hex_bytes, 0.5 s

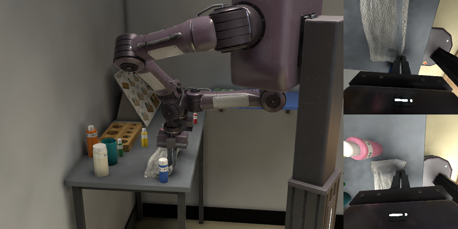R 15 642 1507, -3 99 10, 99 4 -15, 4. L -14 643 1329, -5 100 1, 99 5 -15, 4. Base. Camera 688, -1 32 95, 100 2 0

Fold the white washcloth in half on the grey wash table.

7E98848FD7F07E67FFFFF80587E9007D57FC804FFF800800800
